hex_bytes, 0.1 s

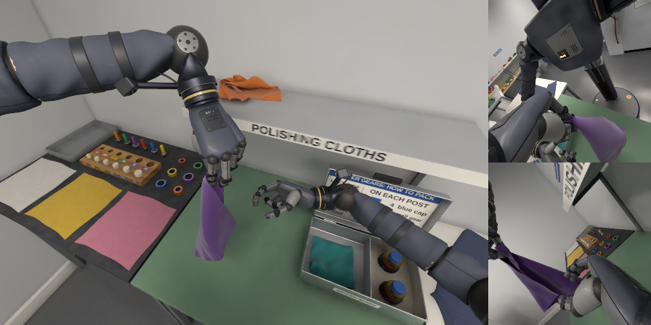R 50 460 324, -81 10 -58, -58 0 81, 35, tips 15 22 124, 24 72 125, 6 72 125, -10 40 66, -21 39 60. L -55 299 275, -1 100 0, -51 0 86, 0, tips 14 -41 125, 23 -48 125, 6 -52 126, -10 -43 56, -22 -42 51. Head 0 43. Camera 721, 0 68 73, 100 0 0

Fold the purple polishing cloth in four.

7FE804803800800800A25800800800800800800800800800800800800800800800800800800800800800FFF800800800800800800800800800800800800800800800800800
